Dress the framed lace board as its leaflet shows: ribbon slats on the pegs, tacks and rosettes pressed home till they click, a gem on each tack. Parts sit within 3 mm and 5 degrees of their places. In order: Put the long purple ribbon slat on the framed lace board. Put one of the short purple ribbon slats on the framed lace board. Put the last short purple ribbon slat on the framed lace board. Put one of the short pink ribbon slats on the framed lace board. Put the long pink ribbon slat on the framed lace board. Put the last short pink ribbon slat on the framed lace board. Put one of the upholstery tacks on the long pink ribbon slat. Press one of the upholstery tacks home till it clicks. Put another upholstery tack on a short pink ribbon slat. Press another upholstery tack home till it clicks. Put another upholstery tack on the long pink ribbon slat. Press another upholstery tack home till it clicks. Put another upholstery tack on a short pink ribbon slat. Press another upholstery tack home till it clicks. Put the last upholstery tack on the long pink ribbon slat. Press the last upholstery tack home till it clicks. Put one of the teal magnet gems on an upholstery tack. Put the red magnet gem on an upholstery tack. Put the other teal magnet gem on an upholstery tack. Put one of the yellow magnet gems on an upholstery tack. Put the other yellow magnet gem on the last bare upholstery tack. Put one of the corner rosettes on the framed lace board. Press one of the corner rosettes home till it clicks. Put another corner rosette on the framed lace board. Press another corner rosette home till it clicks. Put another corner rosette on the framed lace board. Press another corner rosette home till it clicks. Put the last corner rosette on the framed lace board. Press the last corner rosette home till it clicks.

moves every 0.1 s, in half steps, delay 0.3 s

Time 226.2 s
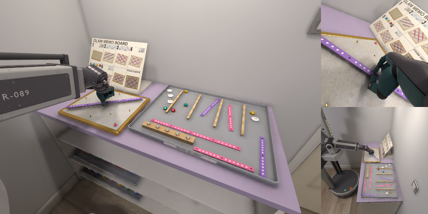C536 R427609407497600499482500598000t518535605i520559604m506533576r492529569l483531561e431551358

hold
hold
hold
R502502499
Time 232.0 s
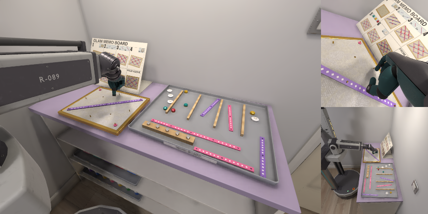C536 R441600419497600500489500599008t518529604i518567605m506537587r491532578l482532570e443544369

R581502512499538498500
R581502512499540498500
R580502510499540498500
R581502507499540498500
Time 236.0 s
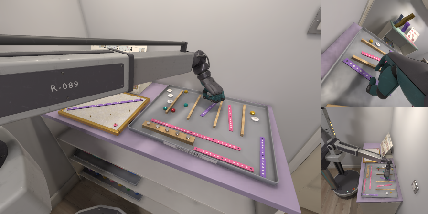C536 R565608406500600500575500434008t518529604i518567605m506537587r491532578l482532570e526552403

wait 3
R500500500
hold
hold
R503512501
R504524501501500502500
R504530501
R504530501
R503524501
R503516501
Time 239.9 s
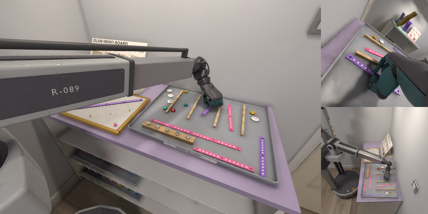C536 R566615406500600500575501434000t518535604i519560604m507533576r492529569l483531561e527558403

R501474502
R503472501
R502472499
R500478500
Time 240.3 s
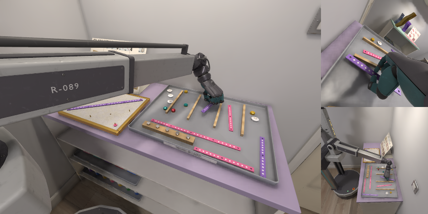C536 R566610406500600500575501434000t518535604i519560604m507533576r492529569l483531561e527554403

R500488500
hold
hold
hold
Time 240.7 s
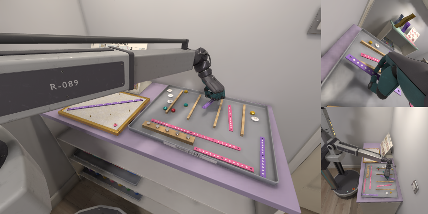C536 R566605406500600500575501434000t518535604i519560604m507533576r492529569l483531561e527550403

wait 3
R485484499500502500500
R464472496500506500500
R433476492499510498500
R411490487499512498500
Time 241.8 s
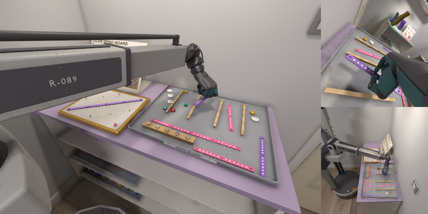C536 R554600404501600500571500429000t518535604i519560604m507533576r492529569l483531561e516546402

R391502486500516500500t500501499i501496498
R393502485500516500500
R391502486500516500500
R391500486500516500500
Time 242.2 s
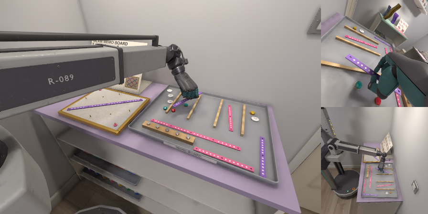C536 R531600401504600501562499422000t518535604i519560604m507533576r492529569l483531561e496546399

R391500486500516500500
R393500485500516500500
R393502487500514500500
R392502488502514499500
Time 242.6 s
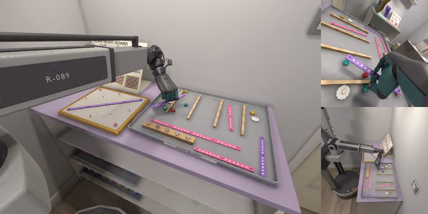C536 R508600398505600501553498415000t518535604i519559604m507533576r492529569l483531561e477546397

R391502486502516499500
R393500485500516500500
R393500485501516502500
R392502488501516502500
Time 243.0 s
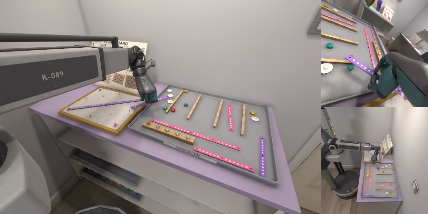C536 R486600395508600502544498410000t518535604i519559604m507533576r492529569l483531561e459546394

R392502488501516502500
R393500487502516499500
R402500486502514499500
R416506490501512502500
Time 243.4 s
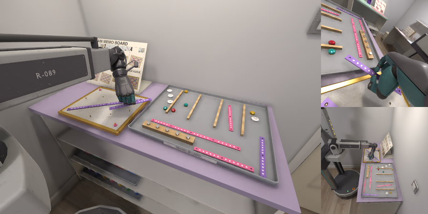C536 R463600391509600502534499406000t518535604i519559604m507533576r492529569l483531561e441545391

R447522494501508502500
R476534498
R494526500499502503500
hold
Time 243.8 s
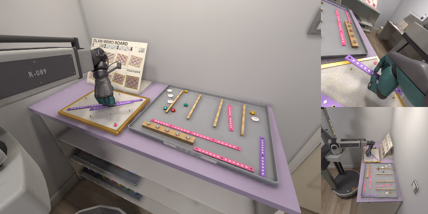C536 R443601388511599503524500403000t518535604i519559604m507533576r492529569l483531561e425546389

hold
hold
hold
hold
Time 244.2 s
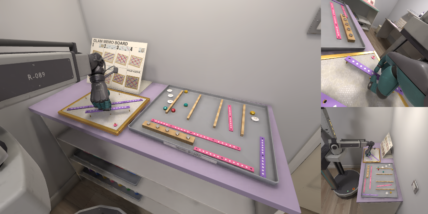C536 R439605388511599502522500403000t518535604i519559604m507533576r492529569l483531561e423549389

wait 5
R504500501
hold
hold
hold
R504506501501500497500
R504512501
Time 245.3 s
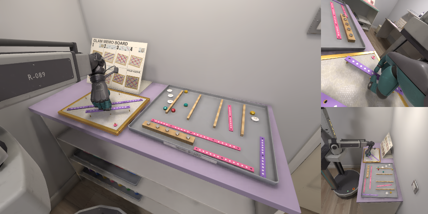C536 R440605388510599502522500403000t518535604i519559604m507533576r492529569l483531561e424549389

R507514502502502495500
R507514502502502495500
hold
hold
hold
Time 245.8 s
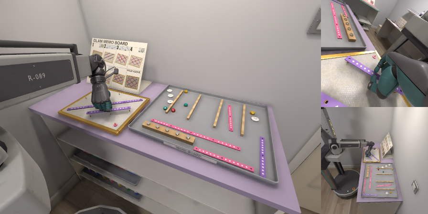C536 R440607388513599503522500402000t518535604i519559604m507533576r492529569l483531561e423551389

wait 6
R502502499
R500506500
R500508500
R502508499
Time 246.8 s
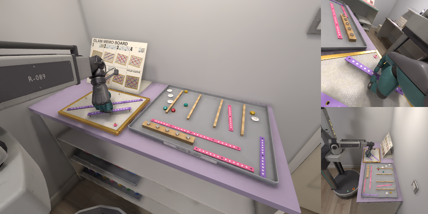C536 R441608388514599504522501402000t518535604i519559604m507533576r492529569l483531561e423552389

R503506501
R503506501
hold
hold
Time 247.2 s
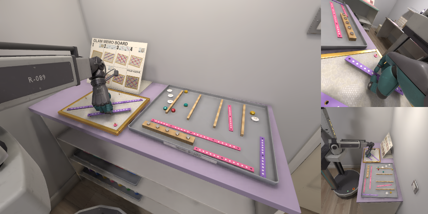C536 R440610388514599504522501402000t518535604i519559604m507533576r492529569l483531561e423553389

hold
R502504499
R502506499
R502506499
R504506501
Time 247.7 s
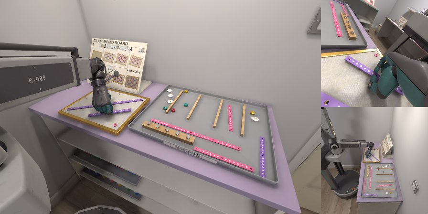C536 R440610388514599504522501402000t518535604i519559604m507533576r492529569l483531561e423554389

R504506501
R503506501
hold
hold
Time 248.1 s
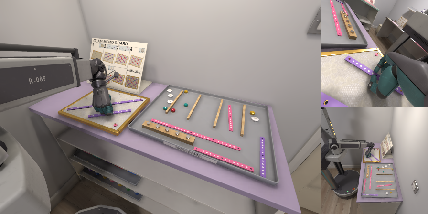C536 R440612388514599504522501402000t518535604i519559604m507533576r492529569l483531561e423555389

hold
Rt500501500i500499500r500500499l501500500
Rt500499500i500501500r500499500l500500499
Rr499500500l500500501
Rt500498500i500501500r500501500l500500501
Rt500498500i500502501r500501500
Rt500496500i499504501
Ri499505501
Ri499504501m500500501
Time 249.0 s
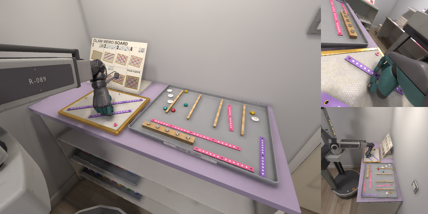C536 R440612388514599504522501402000t518533604i519560603m507533576r492530570l483531561e423555389

Rm500500505r500500503l500500504
Rm500502507r500500505l500501506
R502500499m500502507r500500505
Rm499502506r500501503l500501504
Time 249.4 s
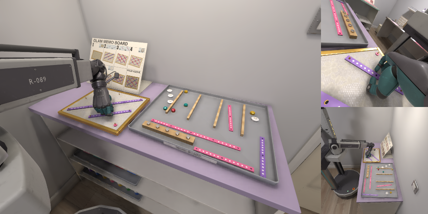C536 R440612388514599504522501402004t518530604i518565604m507533576r492530570l483531561e423556389

Rm499501503r500501502
Rm500501503r499501502l500501502
Rl500501502
R503494501l500501502
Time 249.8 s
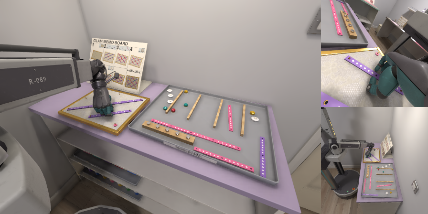C536 R440612388514599504522501402005t518530604i518565605m506535585r492530576l482532567e423556389

R503486501
R502482499
R504478499l500500501
R504464499
R503448501
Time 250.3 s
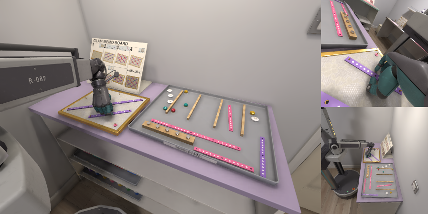C536 R440611388514599504522501402006t518530604i518565605m507536587r491531578l482533569e423554389

R502440499l500500501
R503444501
R502464499
R503486501497500499500
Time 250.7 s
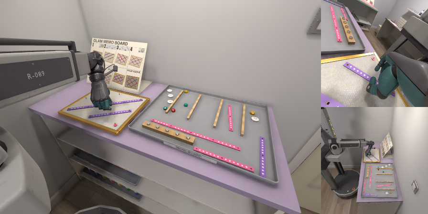C536 R440602388514599504522501402006t518530604i518565605m507536587r491531578l482532570e423548389

hold
hold
hold
Rt512506503i499507504m499503504r500500501
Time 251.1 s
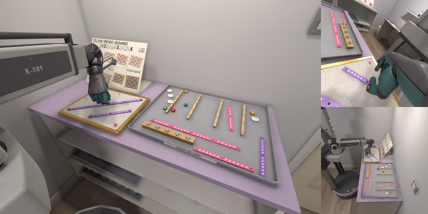C536 R440596388514599503522500402006t518530604i518565605m507536587r491531578l482532570e423542388

Rt534523500i498532509m497525528r499506515l500501506
Rt545540490i500556501m495572535r495546539l493518525
Rt536553476i508563484m497598513r493585530l481557530
Rt510553468i509541483m501587484r493595502l478579509
Rt490539476i508518488l485566490
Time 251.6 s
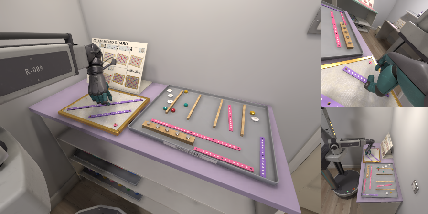C536 R440596388515599503522500402007t531536607i517575610m506541595r491532582l482532571e423542389

Rt491519485i504505495m502511492l495528488
Rt494504499i498494506m500494505r500509493l500508494
Rt497487509i492466523m499467520r501487510l500496503
Rt489472514i492433526m500419510r503439518l505469513
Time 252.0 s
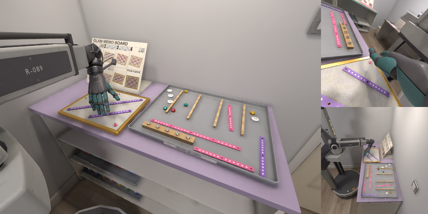C536 R440596388515599503522500402028t565596578i525636597m504643604r483628605l460606594e423542389

Rt478460509i496424515m502405483r506410498l514435504
Rt469457497i499449503m502430471r507417472l517431484
Rt475468493i499477497m502468470l512450470
Rt486483496i499493498r500484477
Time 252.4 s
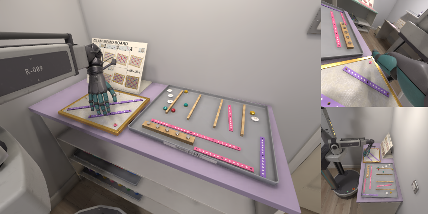C536 R440596388515599503522500402001t554591584i519605618m504609622r483617612l461605595e423542389

Rt493493497m501496493r502495489
R508500497t498499498r501497493l502499495
R532502489500494500500t498498498i501497499
R561502476497490499500m500500499l501500499
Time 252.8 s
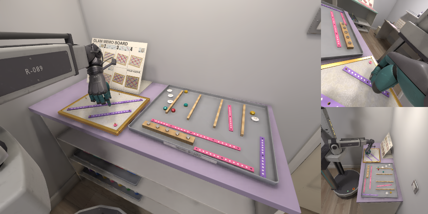C536 R440596388515599503522500402000t524547582i517555621m506538590r490534585l479534575e423542389

R585502465496486499500i500497499
R600502460496484499500i500499500
R608504457495484498500
R610504456494484496500
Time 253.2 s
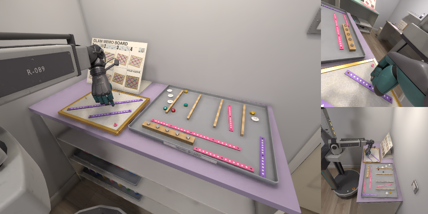C536 R446596386515599503525499403000t522545580i518551619m506536587r491531578l481532571e427542386

R610504456494482496500
R612502456495482498500
R612502456495482498500
R610502456492484496500
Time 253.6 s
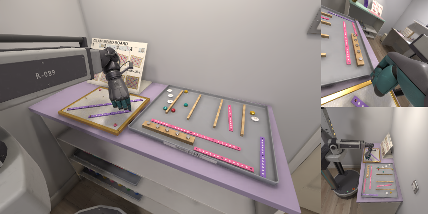C536 R467597378515599501536496407000t522545580i518550619m506536587r491531578l481532571e441543378

R610504456492484496500
R610504456495482498500
R610504456495482498500
R610502456494482496500
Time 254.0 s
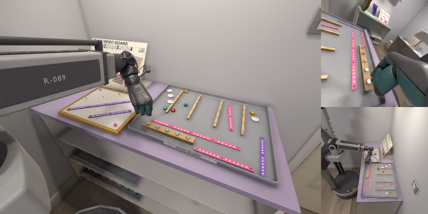C536 R490597369515599499547492412000t522545580i518550619m506536587r491531578l481532571e457544370

R610502458494482496500
R610502456494484496500
R610504456493484498500
R612504456493482498500
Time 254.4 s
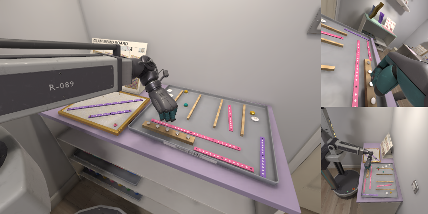C536 R513598360516599497557488419000t522545580i518550619m506536587r491531578l481532571e473546362

R612502456495482498500
R610502456494482496500
R610502456492482496500
R610502456493484498500
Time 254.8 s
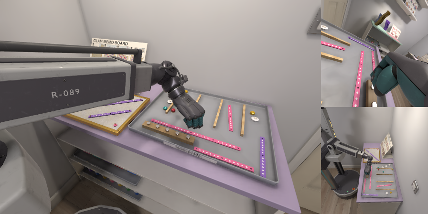C536 R535598351516599495567485427000t522545580i518550619m506536587r491531578l481532571e489547354

R610502458495484498500
R610502458495482498500
R610504456493482498500
R608504457493484498500
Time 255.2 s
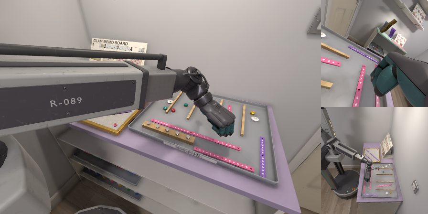C536 R558599342517598492575482437000t522545580i518550619m506536587r491531578l481532571e507549346

R602502459495484498500
R590504466495486498500
R561520476497490497500
R532534489497494499500
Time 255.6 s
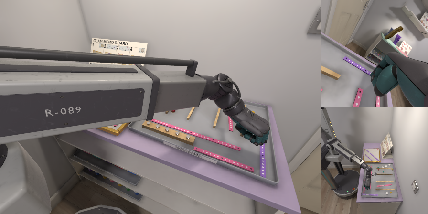C536 R580600333518598490582479447000t522545580i518550619m506536587r491531578l481532571e525550338

R511528496
R504510501
hold
hold
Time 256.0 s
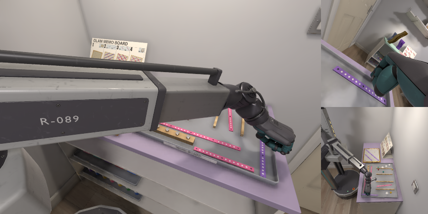C536 R594603328519598490586478454000t522545580i518550619m506536587r491531578l481532571e536554332

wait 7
R499500503
hold
hold
hold
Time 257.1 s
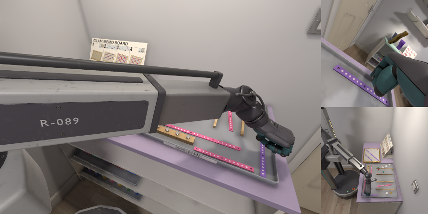C536 R594605328520597489586478454000t522545580i518550619m506536587r491531578l481532571e537555332

R492510503500502500500
R489520504
R491526505
R497526503
R501520502
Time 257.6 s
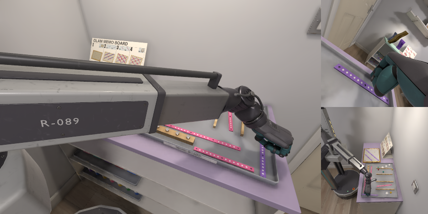C536 R593606328520597489586478453000t522545580i518550619m506536587r491531578l481532571e536556333

R504514501
R504512499
R502514499
hold
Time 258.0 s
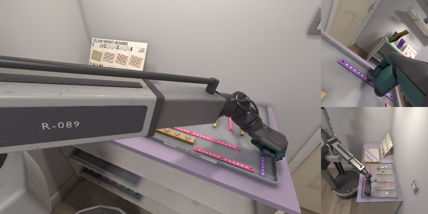C536 R592611328520597489586478453000t522545580i518550619m506536587r491531578l481532571e535560333

hold
hold
R501504502
hold
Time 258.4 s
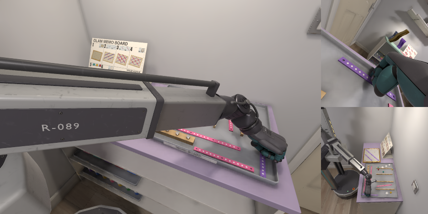C536 R593613328520597489586477453000t522545580i518550619m506536587r491531578l481532571e536562333

hold
Ri500499500
R501500502
R499500503
R497500503
R493500505
R491500505
R490500508
R488500508
R488500508
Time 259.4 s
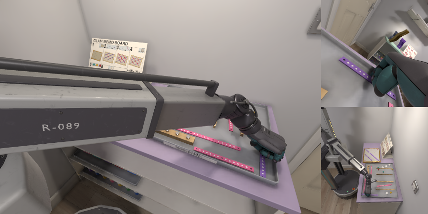C536 R592613328520597489586478453000t522545580i518550619m506536587r491531578l481532571e535562333

R487500507
R495496504
R501492502
hold
